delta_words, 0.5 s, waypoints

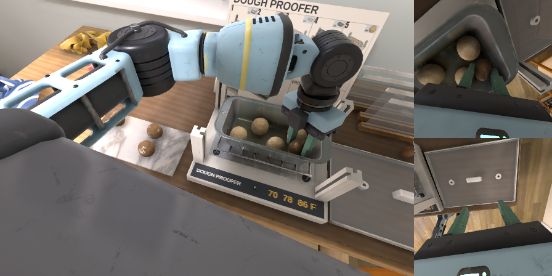R 509 287 64, 2 100 10, 97 0 -23, 66. L 222 389 236, 10 97 -20, 43 -23 -87, 37. Base. Head 24 57. Camera 502, 0 84 55, 100 0 0

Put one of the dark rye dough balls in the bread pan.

R right 0 L down 18 close 1 B500500500 E500500
